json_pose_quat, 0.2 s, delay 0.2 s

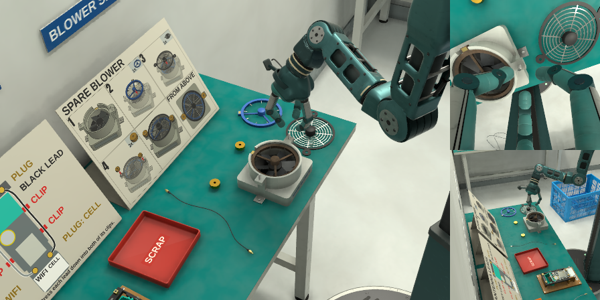R 406 32 127, 0 -1 -100, -47 -88 1, 34, tips 0 -26 153, 22 13 153, -22 13 152. Camera -400 712 1076, 61 -36 -70, -57 -82 -7
{"arm": {"position": [0.406, 0.032, 0.127], "rotation": [0.004, 0.970, -0.245, 0.001], "gripper": 0.034, "thumb": [0.000, -0.026, 0.153], "index": [0.022, 0.013, 0.153], "middle": [-0.022, 0.013, 0.152]}}

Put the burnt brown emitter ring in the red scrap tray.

{"arm": {"position": [0.386, 0.083, 0.129], "rotation": [0.001, 0.962, -0.272, -0.001], "gripper": 0.035}}
